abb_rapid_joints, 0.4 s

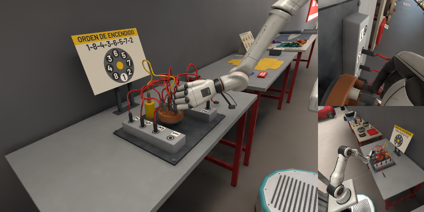R joints -42 43 108 16 -51 -61, 665 472 951, 92 1 -40, 1 100 4, 12, tips 25 41 154, 25 89 157, 9 62 104, -14 57 93, -31 55 84. Torso joints 587. Base. Camera 178 1125 1328, 61 -67 -43, -76 -65 -7
MoveAbsJ [-41.5,42.7,108.2,16.4,-51.4,-61.3], vmax, fine, tool0;
g_MoveTo 12.4;
Set_thumb [25.1,41.5,154.3];
Set_index [24.8,88.6,156.6];
Set_middle [8.9,61.7,104.0];
Set_ring [-14.3,57.3,92.9];
Set_little [-30.5,55.3,84.2];
Set_torso [587.5];
Set_base [0.0,0.0,0.0];

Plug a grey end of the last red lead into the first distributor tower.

MoveAbsJ [-41.4,42.7,107.9,16.0,-51.1,-61.3], vmax, fine, tool0;
g_MoveTo 10.6;
Set_thumb [24.1,43.5,154.3];
Set_index [24.7,88.0,156.6];
Set_middle [8.7,62.1,104.7];
Set_ring [-14.3,57.3,93.9];
Set_little [-30.1,55.3,84.4];
Set_base [-0.1,0.0,0.0];
